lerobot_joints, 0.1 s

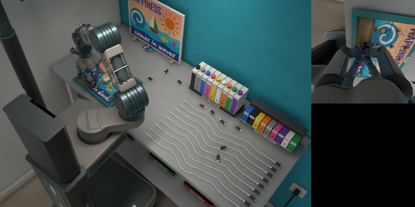R joints 41 -114 27 103 0 50 118, 300 266 69, 0 -1 -100, 71 -70 0, 6, tips 0 -13 157, 13 0 157, 0 13 157, -12 0 157. Torso joints 562. Base. Camera -429 -682 1270, 51 37 -77, 60 -80 1
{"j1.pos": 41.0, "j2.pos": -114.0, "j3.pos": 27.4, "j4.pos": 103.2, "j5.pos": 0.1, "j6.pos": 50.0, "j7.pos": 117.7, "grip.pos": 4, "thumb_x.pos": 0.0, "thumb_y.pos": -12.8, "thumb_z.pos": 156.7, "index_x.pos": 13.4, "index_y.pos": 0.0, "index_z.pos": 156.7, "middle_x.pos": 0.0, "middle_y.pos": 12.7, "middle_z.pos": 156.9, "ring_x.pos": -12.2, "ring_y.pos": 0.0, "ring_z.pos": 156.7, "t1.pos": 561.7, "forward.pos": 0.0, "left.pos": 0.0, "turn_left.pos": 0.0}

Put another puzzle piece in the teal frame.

{"j1.pos": 39.4, "j2.pos": -113.1, "j3.pos": 29.8, "j4.pos": 100.6, "j5.pos": -0.1, "j6.pos": 49.4, "j7.pos": 124.5, "grip.pos": 0, "thumb_x.pos": 0.0, "thumb_y.pos": -4.0, "thumb_z.pos": 152.0, "index_x.pos": -0.4, "index_y.pos": 0.0, "index_z.pos": 148.9, "middle_x.pos": 0.0, "middle_y.pos": -1.1, "middle_z.pos": 149.0, "ring_x.pos": 0.6, "ring_y.pos": 0.0, "ring_z.pos": 149.6, "t1.pos": 561.7, "forward.pos": 0.1, "left.pos": 0.0, "turn_left.pos": 0.0}
